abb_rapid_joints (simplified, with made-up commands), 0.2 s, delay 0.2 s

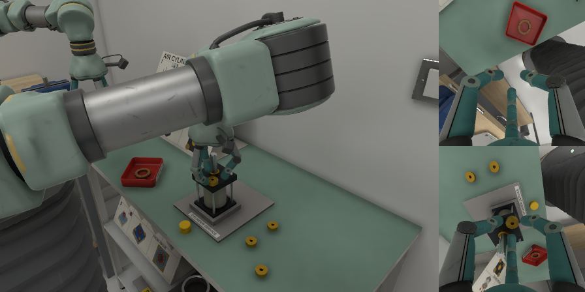R joints 101 30 -111 105 -110 87 99, 480 -128 149, 0 0 -100, -62 78 0, 36, tips 0 -26 146, 22 13 147, -23 13 147. L joints 100 56 -93 122 -118 111 -60, 410 259 219, -1 0 -100, 0 -100 0, 34, tips 0 25 146, 21 -13 147, -22 -13 147. Torso joints 385. Base. Camera 81 -571 566, 60 63 -50, 71 -70 -3
T_ROB_R: MoveAbsJ [101.3,30.0,-110.5,105.1,-109.8,87.0,98.7], v10, fine, tool0;
T_ROB_R: g_MoveTo 36.1;
T_ROB_R: Set_thumb [0.0,-26.0,146.1];
T_ROB_R: Set_index [22.4,13.0,146.8];
T_ROB_R: Set_middle [-22.9,12.8,146.9];
T_ROB_L: MoveAbsJ [100.0,55.7,-93.4,122.1,-118.5,111.0,-59.9], v10, fine, tool0;
T_ROB_L: g_MoveTo 34.2;
T_ROB_L: Set_thumb [0.0,25.1,146.4];
T_ROB_L: Set_index [21.5,-12.5,146.8];
T_ROB_L: Set_middle [-21.8,-12.8,147.0];
Set_torso [385.4];
Set_base [0.0,0.0,0.0];

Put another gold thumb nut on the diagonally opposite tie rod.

T_ROB_R: MoveAbsJ [105.1,30.5,-109.3,105.0,-107.0,90.1,96.0], v100, fine, tool0;
T_ROB_R: g_MoveTo 35.5;
T_ROB_R: Set_thumb [0.0,-25.8,146.0];
T_ROB_R: Set_index [22.6,12.7,146.7];
T_ROB_R: Set_middle [-22.5,12.8,146.9];
T_ROB_L: Set_thumb [0.0,24.9,147.2];
T_ROB_L: Set_index [21.8,-12.6,147.0];
T_ROB_L: Set_middle [-21.6,-12.8,147.1];
Set_base [0.0,-0.1,0.0];
